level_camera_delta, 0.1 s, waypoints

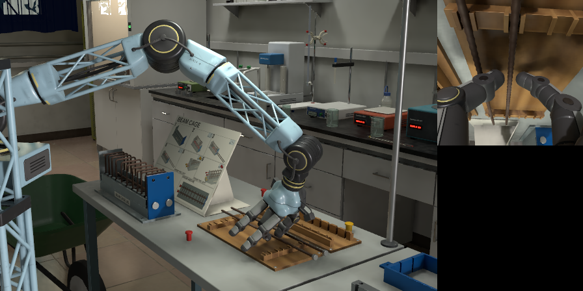R 155 592 1447, -22 92 34, -83 1 -56, 15, tips 0 -20 176, 30 125 157, 0 18 178, -30 125 157. Base. Camera 621, 0 23 97, 100 0 0

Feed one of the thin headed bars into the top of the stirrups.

R501499499501500501492t500504500i500500501m500496500r500500501
